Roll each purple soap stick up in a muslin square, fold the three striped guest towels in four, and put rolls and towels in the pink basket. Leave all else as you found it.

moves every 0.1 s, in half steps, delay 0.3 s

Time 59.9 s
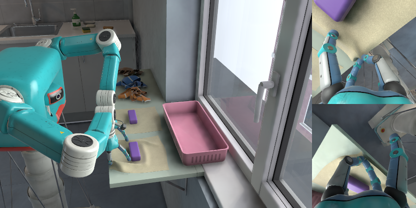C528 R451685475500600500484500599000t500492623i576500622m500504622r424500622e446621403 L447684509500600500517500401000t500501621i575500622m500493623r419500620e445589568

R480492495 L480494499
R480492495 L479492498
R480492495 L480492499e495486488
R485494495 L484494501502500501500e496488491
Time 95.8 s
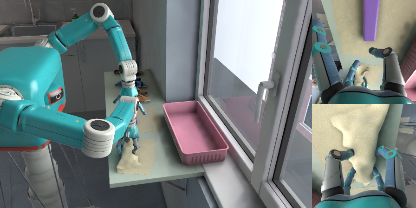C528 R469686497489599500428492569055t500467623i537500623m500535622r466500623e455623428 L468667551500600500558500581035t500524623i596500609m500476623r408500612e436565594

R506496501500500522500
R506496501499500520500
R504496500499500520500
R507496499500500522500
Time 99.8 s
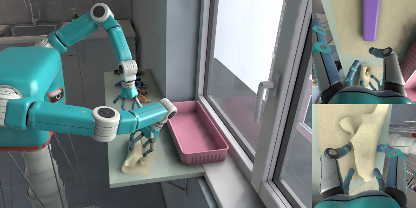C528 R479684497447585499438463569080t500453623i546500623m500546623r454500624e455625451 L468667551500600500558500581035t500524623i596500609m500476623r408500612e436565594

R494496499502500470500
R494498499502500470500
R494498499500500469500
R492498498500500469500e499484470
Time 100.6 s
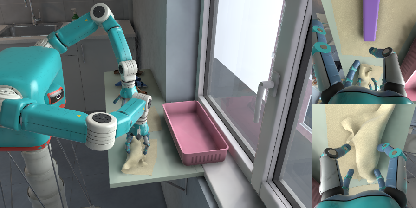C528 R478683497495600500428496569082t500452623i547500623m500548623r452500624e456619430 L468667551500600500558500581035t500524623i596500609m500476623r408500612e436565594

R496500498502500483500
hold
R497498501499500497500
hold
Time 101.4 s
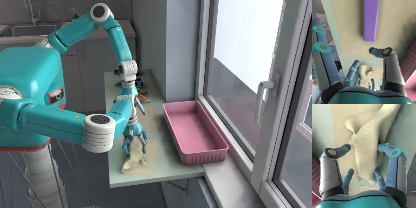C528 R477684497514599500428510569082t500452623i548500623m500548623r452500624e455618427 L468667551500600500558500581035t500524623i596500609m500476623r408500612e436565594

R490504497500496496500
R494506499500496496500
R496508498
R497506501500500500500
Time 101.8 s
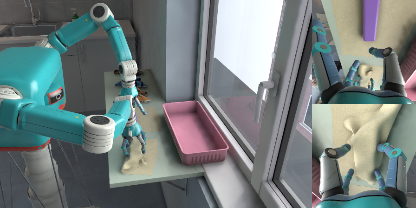C528 R476685497517599501427512567082t500452623i547500623m500548623r452500624e455619426 L468667551500600500558500581035t500524623i596500609m500476623r408500612e436565594

R497504501
hold
hold
R500496500
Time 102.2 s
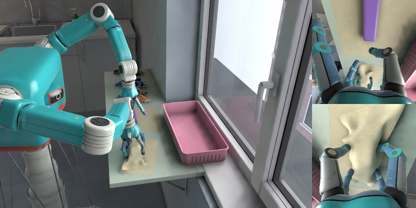C528 R476687497517598501426512566082t500452623i548500623m500548623r452500624e455620426 L468667551500600500558500581035t500524623i596500609m500476623r408500612e436565594

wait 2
Rt500502500i498500500m500498500r502500500
Rt500505500i495500500m500495500r504500500
hold
Rt500505500i495500500m500495500r504500500
Rt500505500i495500500m500495500r505500500
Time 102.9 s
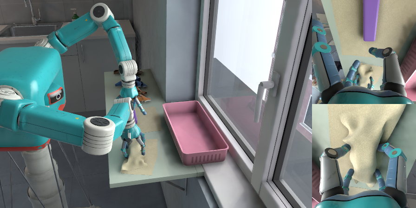C528 R476687497517598501426512566081t500453623i547500623m500548623r453500624e455620426 L468667551500600500558500581035t500524623i596500609m500476623r408500612e436565594

Rt500505500i495500500m500495500r505500500
Rt500505500i495500500m500495500r505500500
Rt500505500i495500500m500495500r505500500
Rt500506500i495500500m500495500r506500500
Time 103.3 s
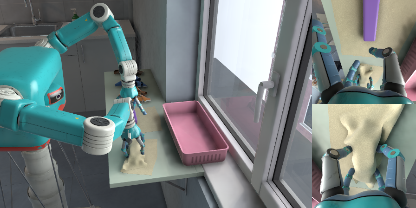C528 R476687497517598501426512566069t500459623i542500623m500542623r458500624e455620426 L468667551500600500558500581035t500524623i596500609m500476623r408500612e436565594

Ri495500500m500495500r506500500
Rt500506500m500495500r506500500
Rt500501499i494500499r506500499
Rm500494499r507500499
Ri498500499r502500499
Ri499500499
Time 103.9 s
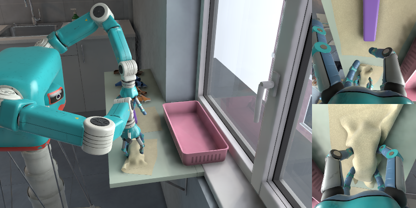C528 R476687497517598501426512566061t500464624i540500624m500539624r463500624e455620426 L468667551500600500558500581035t500524623i596500609m500476623r408500612e436565594

Ri498500499m500497499r503500499
Rt500507498i489500498m500489497r512500497
Rt500512497i481500496m500481495r520500494
Rt500515496i477500494m500477493r524500492
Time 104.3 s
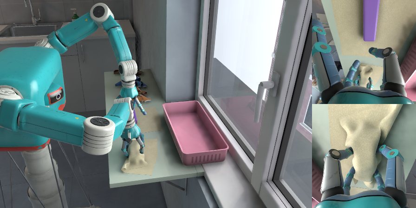C528 R476687497517598501426512566061t500463623i540500623m500538623r463500623e455620426 L468667551500600500558500581035t500524623i596500609m500476623r408500612e436565594

Rr523500493
hold
Rt500514496r523500493
hold
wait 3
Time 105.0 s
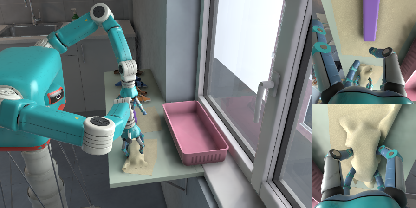C528 R476687497517598501426512566058t500465622i538500623m500537623r464500623e455620426 L468667551500600500558500581035t500524623i596500609m500476623r408500612e436565594

hold
hold
hold
hold
hold
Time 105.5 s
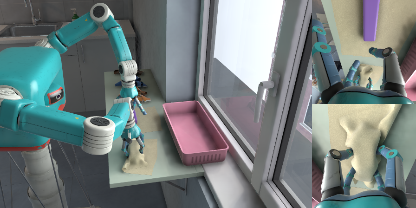C528 R476687497517598501426512566058t500465622i538500623m500537623r464500623e455620426 L468667551500600500558500581035t500524623i596500609m500476623r408500612e436565594

hold
hold
hold
hold
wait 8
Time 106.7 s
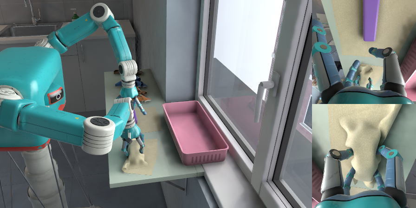C528 R476687497517598501426512566058t500465622i538500623m500537623r464500623e455620426 L468667551500600500558500581035t500524623i596500609m500476623r408500612e436565594

hold
hold
hold
hold
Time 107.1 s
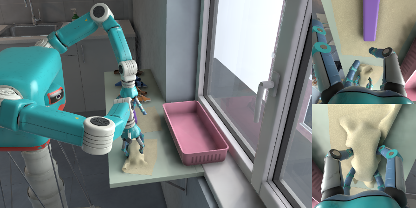C528 R476687497517598501426512566058t500465622i538500623m500537623r464500623e455620426 L468667551500600500558500581035t500524623i596500609m500476623r408500612e436565594

hold
hold
hold
hold
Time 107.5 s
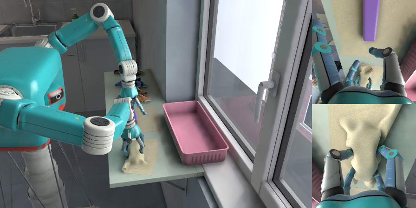C528 R476687497517598501426512566058t500465622i538500623m500537623r464500623e455620426 L468667551500600500558500581035t500524623i596500609m500476623r408500612e436565594

hold
hold
hold
hold
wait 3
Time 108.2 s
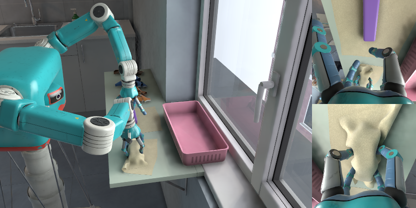C528 R476687497517598501426512566058t500465622i538500623m500537623r464500623e455620426 L468667551500600500558500581035t500524623i596500609m500476623r408500612e436565594

hold
R494498499
R489498499500502500500
R484498501500506500500
R479498501500506500500
R479498498501506498500
R479498498501506498500
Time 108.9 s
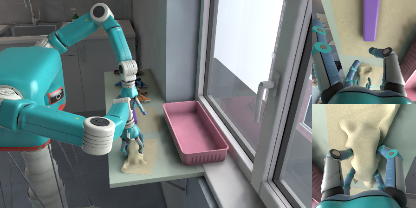C528 R474687497517599501428512568058t500465622i538500623m500536623r464500623e455620426 L468667551500600500558500581035t500524623i596500609m500476623r408500612e436565594

R480498499500506500500
R479498501500506500500
R479498501500506500500
R482496500500506504500
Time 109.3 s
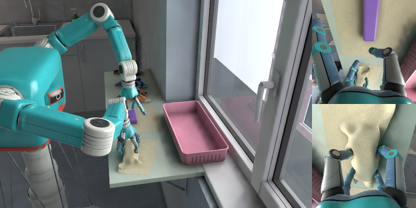C528 R470687497518598500430512571058t500465622i538500623m500536623r464500623e455621425 L468667551500600500558500581035t500524623i596500609m500476623r408500612e436565594

R493496501500504513500
R502494501503500521500
R504494500504500524500
R507494499501500525500
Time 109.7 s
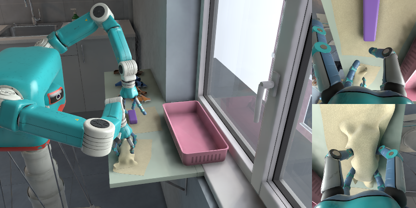C528 R467687497513599499433509574058t500465622i537500623m500536623r464500623e455621426 L468667551500600500558500581035t500524623i596500609m500476623r408500612e436565594

R507494499501500525500
R507496499501500525500
R507496499501500525500
R506496501501500525500
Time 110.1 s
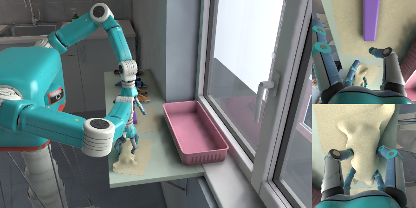C528 R468686497494600501433495574057t500465622i537500623m500536623r464500623e455622426 L468667551500600500558500581035t500524623i596500609m500476623r408500612e436565594

R506498501501500525500
R507498499501500525500
R507498499501500525500
R507498499501500525500
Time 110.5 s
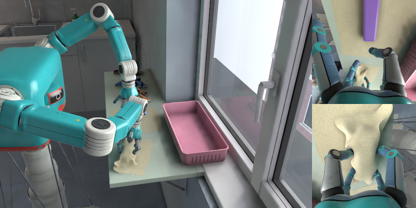C528 R469685497474597501435482574057t500466622i537500623m500536623r465500623e455624430 L468667551500600500558500581035t500524623i596500609m500476623r408500612e436565594

R507500499501500525500i479500494
R507500499501500525500
R506500501501500525500
R506500501501500525500
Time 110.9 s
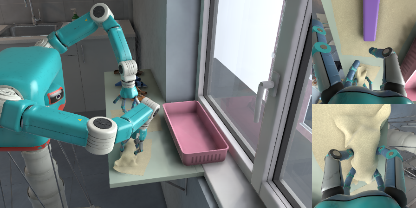C528 R471685496456590502440468573057t500466622i537500623m500536623r465500623e455626435 L468667551500600500558500581035t500524623i596500609m500476623r408500612e436565594

R507500499501500525500
R507500499499500524500m500478493
R504500500500500518500
R502500501501500512500
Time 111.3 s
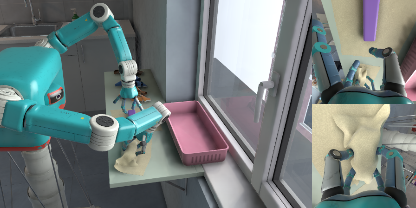C528 R472685496439579503447456573057t500466622i537500623m500536623r465500623e455628444 L468667551500600500558500581035t500524623i596500609m500476623r408500612e436565594

R500498500499500506500
hold
hold
R498498499
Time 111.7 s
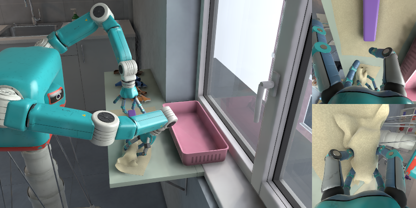C528 R473685496431572503453451573057t500466622i537500623m500536623r465500623e454629451 L468667551500600500558500581035t500524623i596500609m500476623r408500612e436565594

hold
hold
hold
hold
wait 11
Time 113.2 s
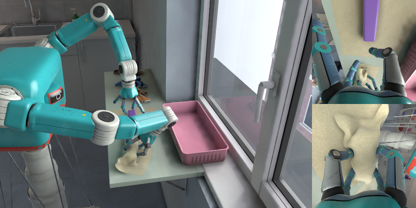C528 R473685496431572503452451573057t500466622i537500623m500536623r465500623e454629451 L468667551500600500558500581035t500524623i596500609m500476623r408500612e436565594

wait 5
Rt500496500r503500499
Rt500488500r493500500
Rt500487501r492500501
Rt500488500i484499496m499482495r492500501
Rt500489499i490498498m498488497r496500500
Rt500492499i493497499m497491498r501500500
Rt500496499i488500496m500487495r505500499
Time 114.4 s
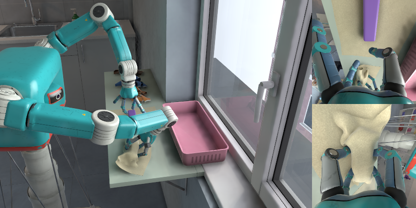C528 R473684497431572503452451573060t500455623i529500621m500529621r455500623e454629451 L467667551500600500558500581035t500524623i596500609m500476623r408500612e436565594

hold
Rt500504501r505500500
Rt500508501r507500500
Rt500507502r508500500
